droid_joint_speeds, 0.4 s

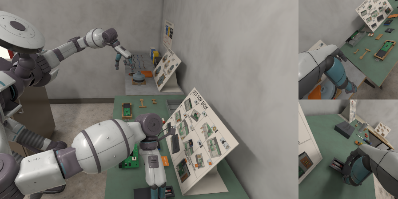R joints 122 54 -82 90 -127 110 -69, 822 -466 42, -1 0 -100, 13 -99 0, 42, tips 21 26 153, 34 88 154, 9 88 154. L joints 149 84 -90 124 88 -73 27, 624 379 203, 0 0 -100, -97 26 0, 68, tips 21 2 153, 21 -118 154, 9 -54 92. Torso joints 270. Camera 765 -861 655, 4 87 -49, 100 -1 5

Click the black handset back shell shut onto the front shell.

[0.20, -0.01, -0.15, 0.02, 0.12, 0.03, 0.03, 0.77, 0.000, 0.000, 0.000, 0.000, 0.000, 0.000, 0.000, 0.000, 0.000, 0.00, 0.01, 0.00, 0.00, 0.00, 0.00, 0.00, 0.43, 0.000, 0.000, 0.000, 0.000, 0.000, 0.000, 0.000, 0.000, 0.000, 0.000]
